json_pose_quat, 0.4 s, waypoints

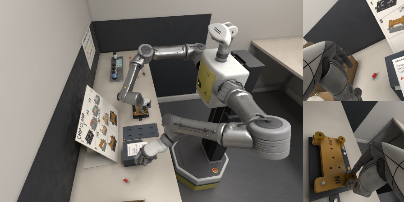R 524 -3 52, 0 0 -100, -64 -77 0, 4, tips 17 38 133, 17 69 134, 7 47 76, -11 43 67. L 566 420 142, 31 11 -94, -89 -32 -33, 34, tips 14 -16 125, 16 -86 127, 7 -47 80, -11 -43 71. Base. Camera 572 818 891, -9 -73 -67, -99 14 -2
{"right": {"position": [0.524, -0.003, 0.052], "rotation": [0.001, -0.940, 0.342, 0.001], "gripper": 0.004, "thumb": [0.017, 0.038, 0.133], "index": [0.017, 0.069, 0.134], "middle": [0.007, 0.047, 0.076], "ring": [-0.011, 0.043, 0.067]}, "left": {"position": [0.566, 0.420, 0.142], "rotation": [0.139, -0.807, 0.565, -0.098], "gripper": 0.034, "thumb": [0.014, -0.016, 0.125], "index": [0.016, -0.086, 0.127], "middle": [0.007, -0.047, 0.080], "ring": [-0.011, -0.043, 0.071]}, "base": [0.000, 0.000, 0.000]}

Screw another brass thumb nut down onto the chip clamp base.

{"right": {"position": [0.522, -0.006, 0.053], "rotation": [0.000, -0.865, 0.502, 0.001], "gripper": 0.000, "thumb": [0.025, 0.088, 0.100], "index": [0.029, 0.016, 0.097], "middle": [0.007, 0.047, 0.071], "ring": [-0.011, 0.044, 0.063]}, "left": {"position": [0.565, 0.419, 0.143], "thumb": [0.013, -0.015, 0.125], "index": [0.016, -0.085, 0.126], "ring": [-0.011, -0.043, 0.070]}}
